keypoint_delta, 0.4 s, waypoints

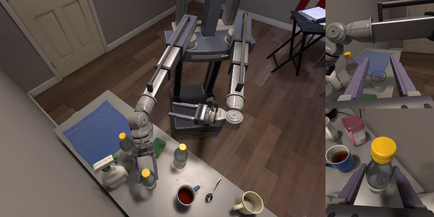R -75 699 157, 14 66 -74, -98 0 -18, 59. L 33 581 407, -93 17 34, 34 0 94, 46. Camera 868, -2 81 58, 100 2 0

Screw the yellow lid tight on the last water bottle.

R499535501491497496511497500 L500533500500497500500497500
